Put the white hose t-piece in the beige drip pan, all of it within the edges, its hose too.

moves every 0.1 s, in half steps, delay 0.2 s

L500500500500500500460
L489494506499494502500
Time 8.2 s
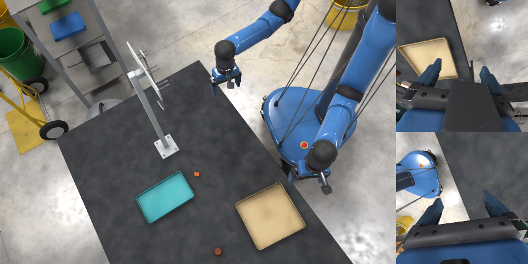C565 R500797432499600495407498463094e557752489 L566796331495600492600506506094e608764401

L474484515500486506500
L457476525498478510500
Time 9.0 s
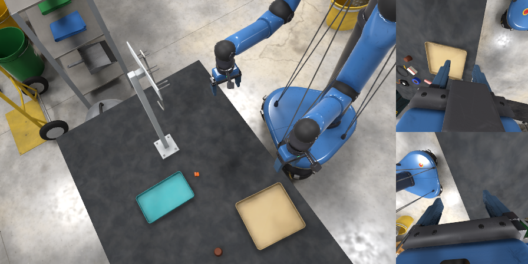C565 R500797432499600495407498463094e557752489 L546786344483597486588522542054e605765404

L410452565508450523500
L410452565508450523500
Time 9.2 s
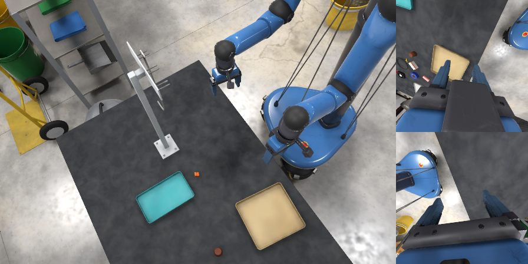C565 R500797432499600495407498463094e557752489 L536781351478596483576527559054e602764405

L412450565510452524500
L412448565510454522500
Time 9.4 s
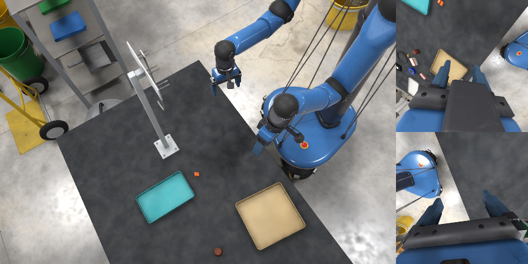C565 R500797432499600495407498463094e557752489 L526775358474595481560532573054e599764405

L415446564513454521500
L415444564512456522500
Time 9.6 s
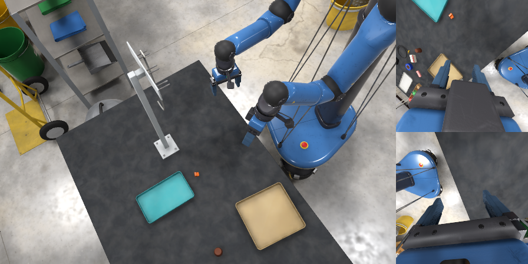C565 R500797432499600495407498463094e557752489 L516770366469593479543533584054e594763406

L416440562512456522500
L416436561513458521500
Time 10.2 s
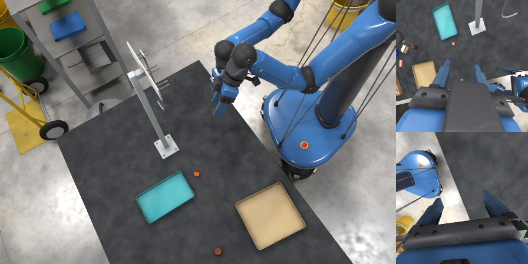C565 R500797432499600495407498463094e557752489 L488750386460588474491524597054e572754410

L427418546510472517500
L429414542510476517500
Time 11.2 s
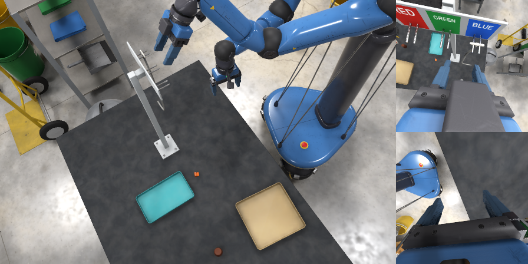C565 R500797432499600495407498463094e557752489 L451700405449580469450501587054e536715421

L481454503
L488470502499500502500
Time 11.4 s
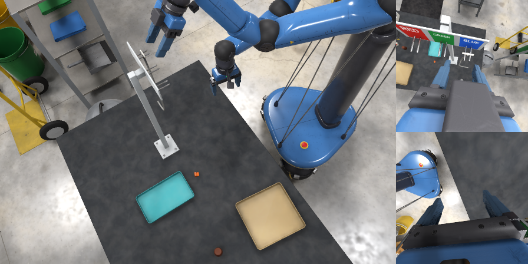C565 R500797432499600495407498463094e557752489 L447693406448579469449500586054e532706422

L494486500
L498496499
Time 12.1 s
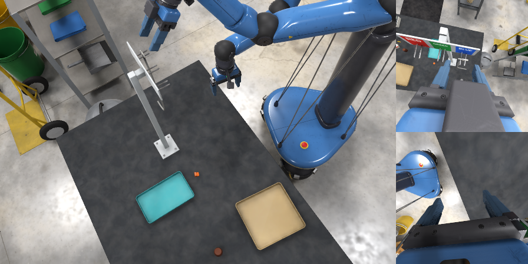C565 R500797432499600495407498463094e557752489 L445687406447579469449500586054e530699422

L484526491
L482528490499500502497
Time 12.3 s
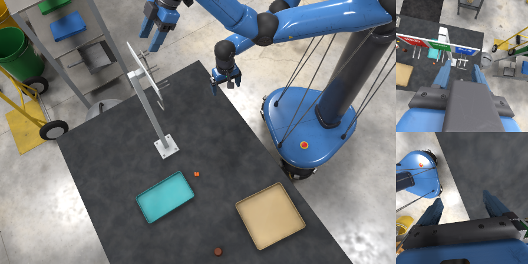C565 R500797432499600495407498463094e557752489 L444689406447579469449500586050e530700422

L482530490
L482528492500502500497
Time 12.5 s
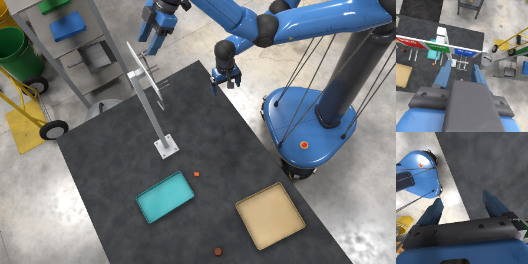C565 R500797432499600495407498463094e557752489 L442692405447579469449500586047e530700421

L485522494
L492514494499500502497
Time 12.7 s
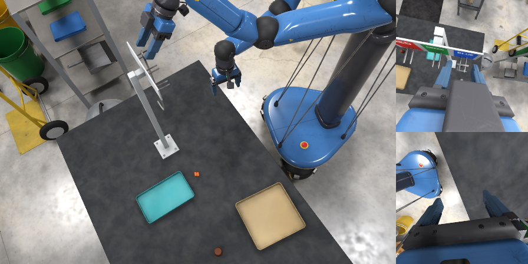C565 R500797432499600495407498463094e557752489 L440695404447579469449500586044e531702421

hold
L500500500500500500500
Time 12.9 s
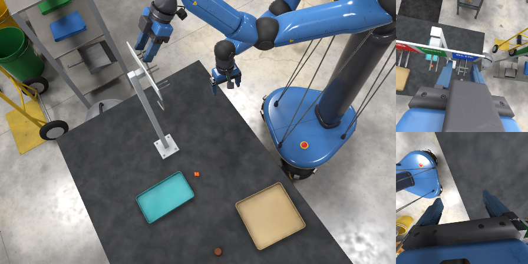C565 R500797432499600495407498463094e557752489 L438697403447579469450500586041e531702420

hold
L500500500500500500497
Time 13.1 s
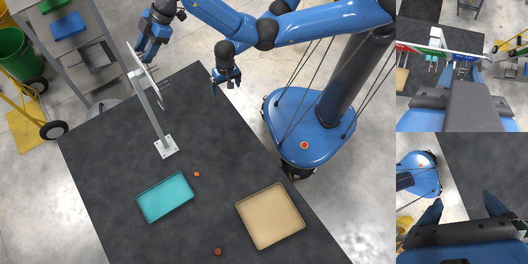C565 R500797432499600495407498463094e557752489 L438698403446578469449500586041e531703420

L500500500500500500496
L500500500500500500497
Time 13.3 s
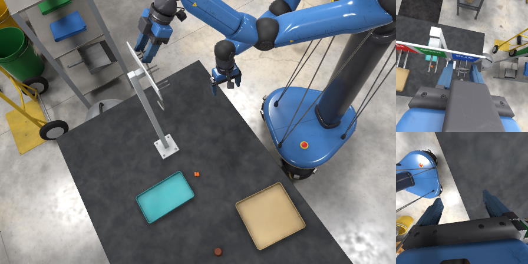C565 R500797432499600495407498463094e557752489 L438698403447579469449500586038e531702420

L502498501
L502498501500500500497
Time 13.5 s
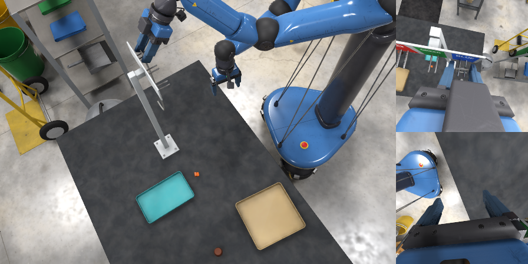C565 R500797432499600495407498463094e557752489 L438698403447579469449500586035e531702420

hold
L500498500500500500497
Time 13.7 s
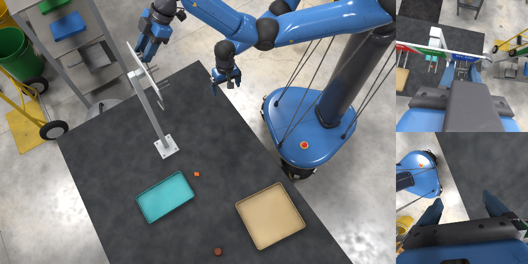C565 R500797432499600495407498463094e557752489 L438698403447579469449500586032e531702420

hold
L500500500500500500497
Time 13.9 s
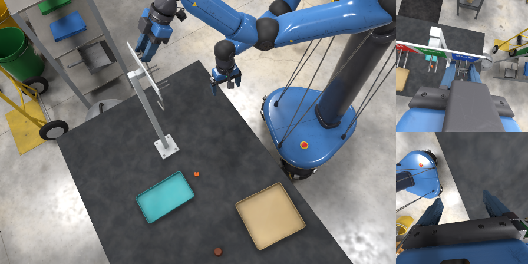C565 R500797432499600495407498463094e557752489 L438698403447579469449500586029e531702420

hold
hold
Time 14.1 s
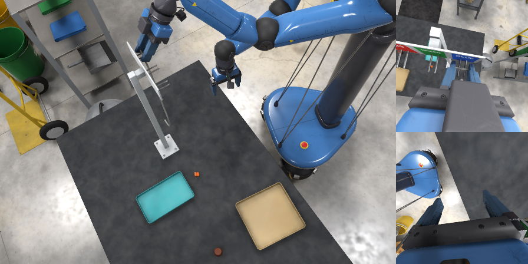C565 R500797432499600495407498463094e557752489 L438698403447579469449500586030e531702420

L502498501500500500496
L502498501500500500508
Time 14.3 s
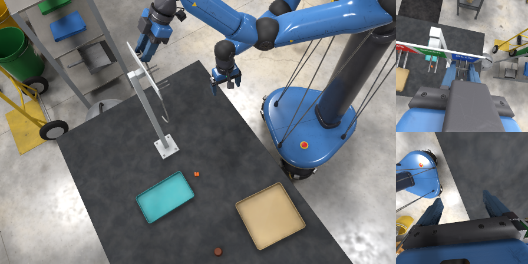C565 R500797432499600495407498463094e557752489 L438698403447579469449500586029e531702420

hold
hold
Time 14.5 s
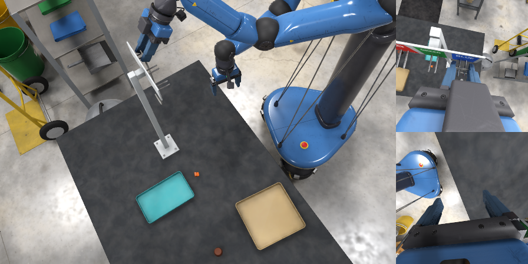C565 R500797432499600495407498463094e557752489 L438698403447579469449500586029e531702420

hold
hold
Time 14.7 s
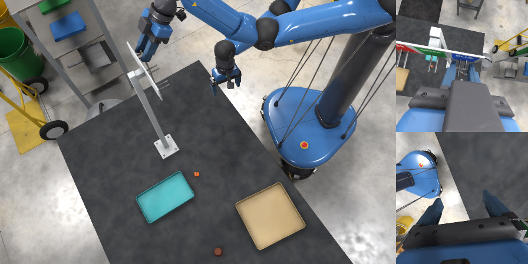C565 R500797432499600495407498463094e557752489 L438698403447579469449500586029e531702420

hold
hold
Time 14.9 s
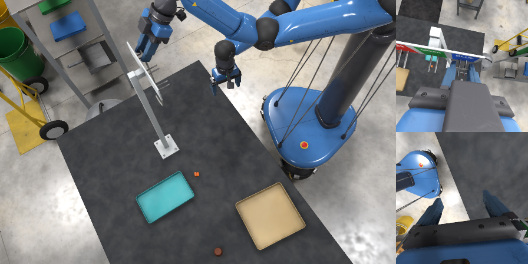C565 R500797432499600495407498463094e557752489 L438698403447579469449500586029e531702420

L509496504499500502505
L516490509
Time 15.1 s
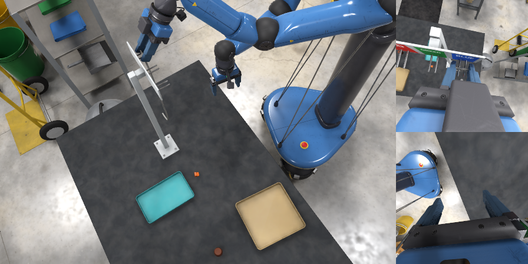C565 R500797432499600495407498463094e557752489 L438698403447579469449500586029e531702420

L523488512499500502500
L531488509
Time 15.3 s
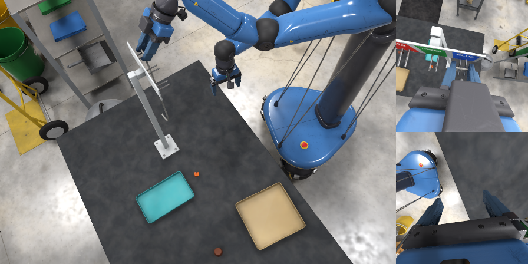C565 R500797432499600495407498463094e557752489 L439697403446578468449500586029e531703420

L540492502497500503500
L546494493496500505500
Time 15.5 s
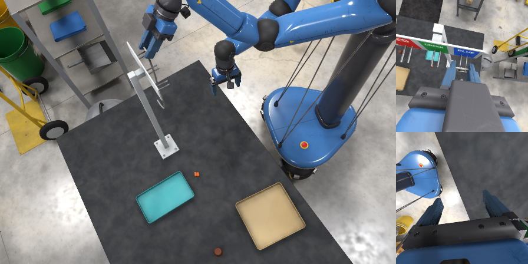C565 R500797432499600495407498463094e557752489 L442696405445578468450500586029e532705421

L553498483495500507500
L559502473495498507500
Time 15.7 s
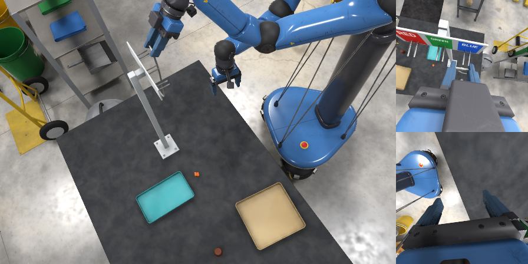C565 R500797432499600495407498463094e557752489 L446695405444576467450500586029e533708422

L565506462495498507500
L570508451494498508500
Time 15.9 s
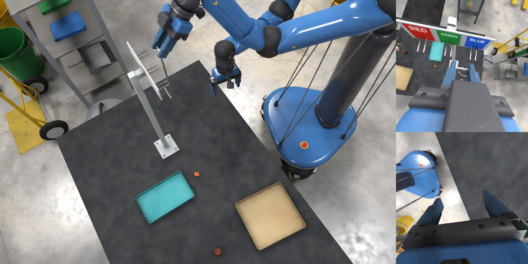C565 R500797432499600495407498463094e557752489 L452695402442574466450500586029e535713421

L570516436494498508500
L569524422494496508500
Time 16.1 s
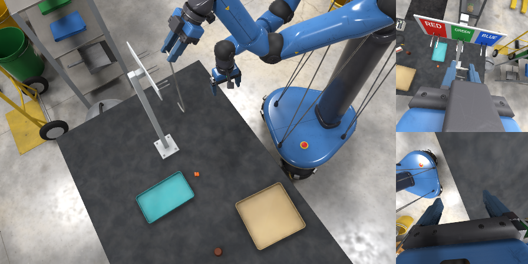C565 R500797432499600495407498463094e557752489 L460696398440572465449500586029e538719419

L565530410495492507500
L564532403496492505500
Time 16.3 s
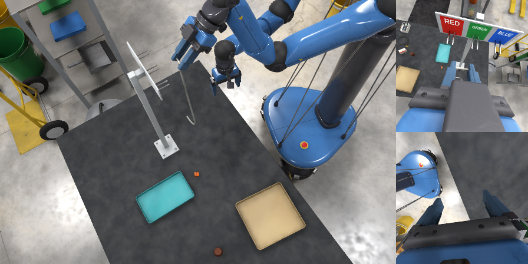C565 R500797432499600495407498463094e557752489 L467698391437569463449500586029e542726416

L564532399498490504500
L562530398500490500500
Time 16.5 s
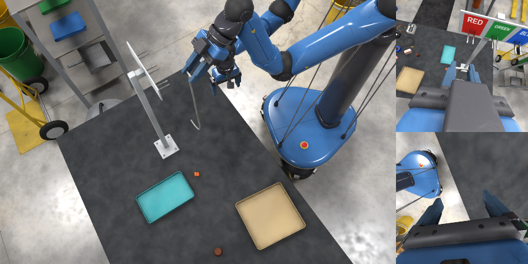C565 R500797432499600495407498463094e557752489 L474701381437566460446500584029e547732411

L561528400501490498500
L560526402501488498500
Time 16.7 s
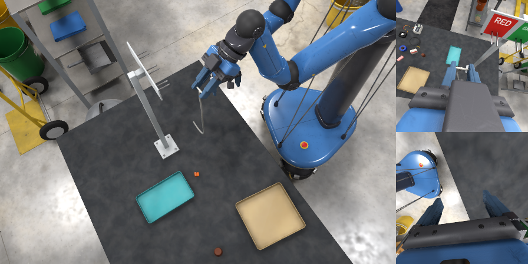C565 R500797432499600495407498463094e557752489 L481705369438565457443500582029e552737404

L563524401502486496500
L565522401504486495500
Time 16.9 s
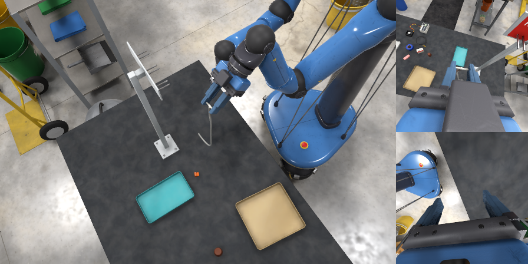C565 R500797432499600495407498463094e557752489 L488708358440566455440500580029e556740398

L567520402505488493500
L568518403505488493500
